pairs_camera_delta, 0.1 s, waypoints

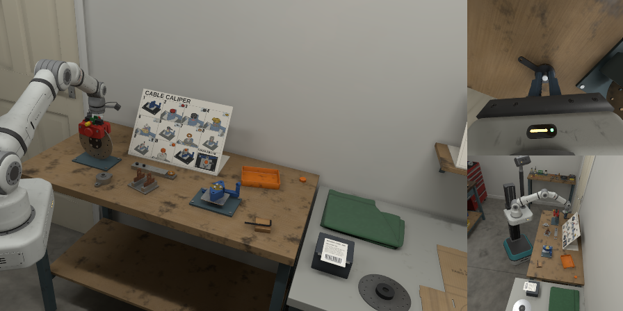R -618 -90 1763, -10 87 47, 31 48 -82, 13. Base. Camera 852, 10 -88 -47

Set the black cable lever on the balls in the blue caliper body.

position x=+7 y=-59 z=-31 rotation rx=-0.2 ry=+0.0 rz=-0.2 grip=-13
